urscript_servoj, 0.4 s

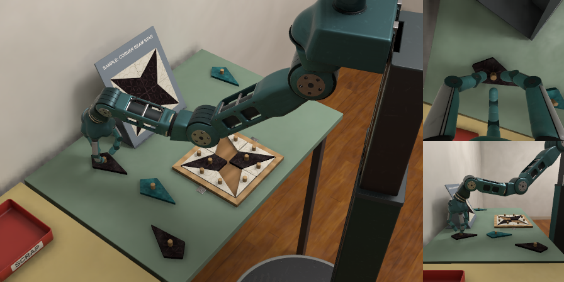R joints -2 42 61 -15 -66 -156, 662 -6 46, 0 0 -100, -94 34 0, 32, tips 0 -24 153, 21 12 153, -21 12 153. Torso joints 652. Base. Camera -24 1076 1290, 22 -68 -69, -95 -30 0
servoj([-0.0356, 0.7280, 1.0593, -0.2703, -1.1440, -2.7249])
rq_move(200)
set_thumb([0.000, -0.024, 0.153])
set_index([0.021, 0.012, 0.153])
set_middle([-0.021, 0.012, 0.153])
set_torso([0.652])
set_base([0.000, 0.000, 0.0000])

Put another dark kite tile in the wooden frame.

servoj([-0.0355, 0.7263, 1.0543, -0.2727, -1.1348, -2.7205])
set_index([0.021, 0.013, 0.153])
set_middle([-0.021, 0.013, 0.153])
